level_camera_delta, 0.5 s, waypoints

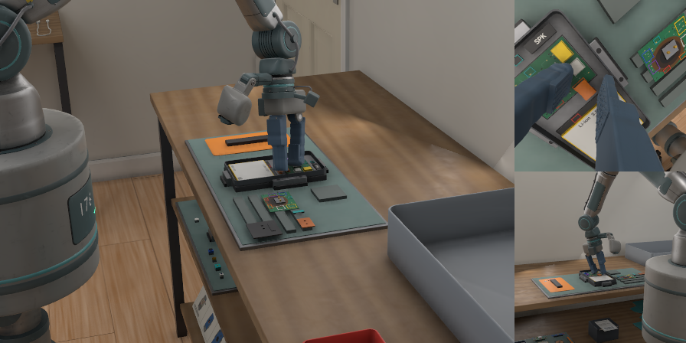R 26 659 1601, 1 96 -28, -66 -20 -72, 32. Base. Camera 706, -1 39 92, 100 4 0

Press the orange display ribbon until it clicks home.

R501498501500500500495 B500500500
